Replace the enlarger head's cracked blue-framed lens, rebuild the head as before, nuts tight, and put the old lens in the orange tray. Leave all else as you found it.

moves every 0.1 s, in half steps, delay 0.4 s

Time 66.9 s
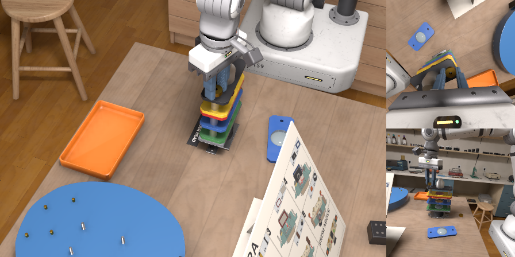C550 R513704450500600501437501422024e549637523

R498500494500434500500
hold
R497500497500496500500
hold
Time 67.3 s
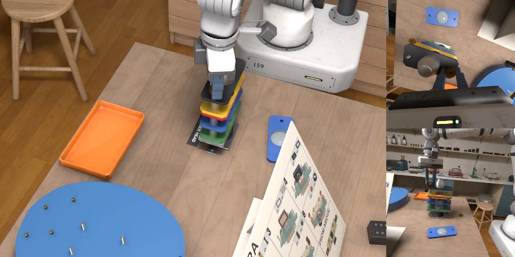C550 R513703450500600500516500401023e550637523

hold
R498486494
R498470494500508500500
R497458497500546500500
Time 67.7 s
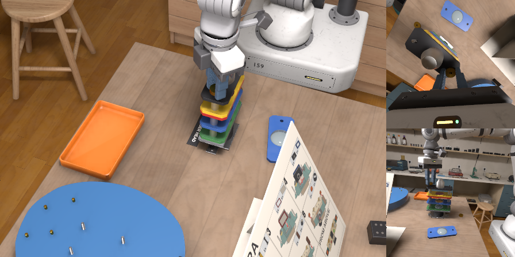C550 R513703450500600500544500410023e550637523

R491456498502588499500
R479468500502608499500
R465484502502612499500
R455498504500614500500
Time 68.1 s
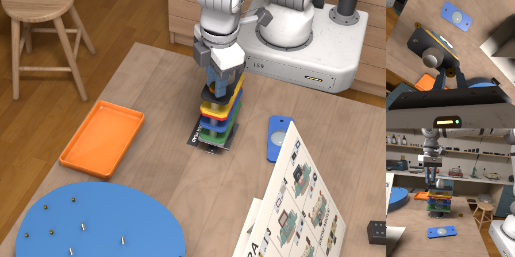C550 R513702450500600500544500410023e550637524

R452510505500612500500
R448536508500608500500
R446562507500602500500
R446582507500592500500
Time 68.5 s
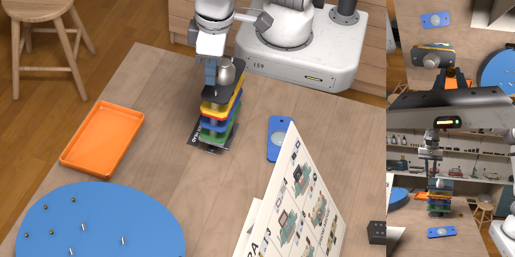C550 R509694451500600500471500404023e548637523

R448592507500582500500
R448598508500576500500
R450598508500574500500
R456600506500564500500
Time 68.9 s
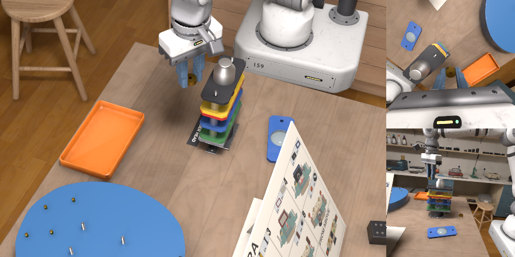C550 R499701453500600500411500455023e544639522

R464602504500550500500
R477600500500530500500
R489594499500512500500
R495568497
